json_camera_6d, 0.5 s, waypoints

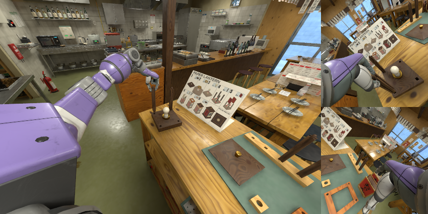R 504 190 82, 0 80 61, 65 -46 61, 96, tips 15 -12 123, 21 106 124, 4 106 125, -13 107 122. L -46 -113 677, 1 80 60, -94 22 -28, 5, tips 16 -32 124, 16 -59 125, 6 -45 62, -10 -43 56. Base. Head 40 37. Camera 555, 0 -80 -60
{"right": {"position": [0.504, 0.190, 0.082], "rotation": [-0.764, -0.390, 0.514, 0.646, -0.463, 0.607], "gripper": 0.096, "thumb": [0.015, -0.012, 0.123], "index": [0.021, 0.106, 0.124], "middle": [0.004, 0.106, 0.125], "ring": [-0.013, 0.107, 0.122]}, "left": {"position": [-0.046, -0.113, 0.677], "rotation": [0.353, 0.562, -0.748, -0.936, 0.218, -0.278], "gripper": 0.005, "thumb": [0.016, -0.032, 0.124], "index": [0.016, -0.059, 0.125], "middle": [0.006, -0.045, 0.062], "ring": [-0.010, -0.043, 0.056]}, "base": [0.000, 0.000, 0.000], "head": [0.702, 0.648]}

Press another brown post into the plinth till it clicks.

{"right": {"position": [0.504, 0.190, 0.082], "rotation": [-0.764, -0.390, 0.514, 0.645, -0.463, 0.608], "gripper": 0.096, "thumb": [0.015, -0.012, 0.123], "index": [0.021, 0.106, 0.124], "middle": [0.004, 0.106, 0.125], "ring": [-0.013, 0.107, 0.122]}, "left": {"position": [-0.045, -0.109, 0.680], "rotation": [0.353, 0.563, -0.747, -0.936, 0.218, -0.278], "gripper": 0.000, "thumb": [0.019, -0.061, 0.112], "index": [0.021, -0.031, 0.111], "middle": [0.006, -0.045, 0.063], "ring": [-0.010, -0.042, 0.056]}, "base": [0.000, 0.000, 0.000], "head": [0.703, 0.647]}
